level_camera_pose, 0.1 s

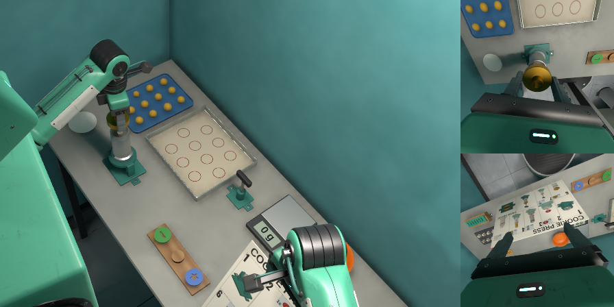R 190 884 332, 0 100 0, -49 0 87, 110. L -200 1051 876, 0 100 0, 38 0 -92, 60. Base. Camera 1281, 8 80 59, 100 -9 0
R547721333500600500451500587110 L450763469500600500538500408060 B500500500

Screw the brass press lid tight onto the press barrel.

R548721333 L450764469500600500542500409049
